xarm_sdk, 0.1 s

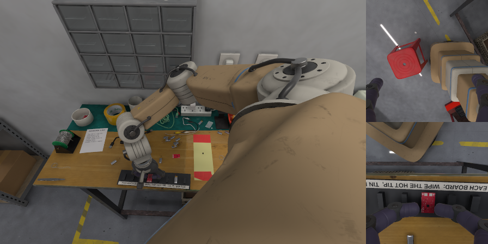R 321 -200 23, 0 0 -100, 86 52 0, 19, tips 0 -18 130, 0 17 131. L 279 285 339, 0 0 -100, 0 -100 0, 126, tips 0 75 146, 0 -74 147. Base. Head -55 50. Camera 61 -62 689, 37 -53 -77, -82 -57 0
right.set_servo_cartesian([320.6, -200.3, 22.7, -179.8, 0.0, 121.0])
right.set_gripper_position(127)
right.move_thumb(0.0, -18.0, 129.7)
right.move_index(0.0, 17.4, 131.1)
left.set_servo_cartesian([279.2, 285.1, 338.9, 180.0, 0.1, 0.0])
left.set_gripper_position(850)
left.move_thumb(0.0, 74.6, 146.0)
left.move_index(0.0, -74.0, 146.6)
base.move(0.0, 0.0, 0.0)
head.move(-55.0, 50.0)

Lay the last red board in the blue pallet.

right.set_servo_cartesian([321.7, -199.9, 13.0, -179.9, 0.0, 121.0])
right.set_gripper_position(128)
right.move_thumb(0.0, -17.5, 129.7)
right.move_index(0.0, 17.1, 131.1)
